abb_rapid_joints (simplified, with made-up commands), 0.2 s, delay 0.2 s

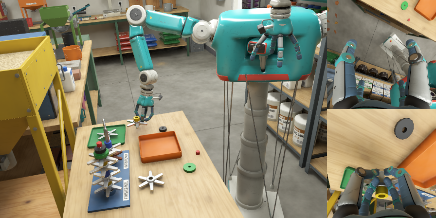R joints 21 111 -83 126 37 -31 60, 199 -566 933, 18 -18 -97, 98 5 18, 16, tips 0 -13 121, 14 0 121, 0 16 122, -16 0 123. L joints 111 24 -68 75 -70 101 -13, 418 -18 1305, 0 0 -100, 0 -100 0, 126, tips 0 73 123, 73 0 123, 0 -73 123, -73 0 123. Torso joints 592. Base. Camera 1358 -209 1597, -87 -19 -46, -17 98 -8
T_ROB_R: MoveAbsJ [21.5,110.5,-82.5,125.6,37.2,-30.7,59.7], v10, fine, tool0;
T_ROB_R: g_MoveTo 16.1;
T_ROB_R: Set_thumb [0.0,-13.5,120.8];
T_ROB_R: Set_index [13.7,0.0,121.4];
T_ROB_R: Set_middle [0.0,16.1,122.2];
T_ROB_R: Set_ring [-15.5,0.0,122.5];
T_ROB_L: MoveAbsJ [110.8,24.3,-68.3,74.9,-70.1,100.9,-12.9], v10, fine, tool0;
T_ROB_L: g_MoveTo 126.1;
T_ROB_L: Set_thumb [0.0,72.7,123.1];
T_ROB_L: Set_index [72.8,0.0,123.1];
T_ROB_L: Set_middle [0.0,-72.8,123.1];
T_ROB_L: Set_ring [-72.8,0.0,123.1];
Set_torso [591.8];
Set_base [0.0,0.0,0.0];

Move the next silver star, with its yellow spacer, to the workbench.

T_ROB_R: MoveAbsJ [15.5,101.3,-84.4,120.3,19.6,-31.4,74.3], v200, fine, tool0;
T_ROB_R: g_MoveTo 1.4;
T_ROB_R: Set_thumb [-1.0,0.7,112.7];
T_ROB_R: Set_index [-9.3,2.5,107.3];
T_ROB_R: Set_middle [-1.5,-12.9,101.3];
T_ROB_R: Set_ring [15.5,2.0,100.5];
Set_base [0.2,0.0,0.0];
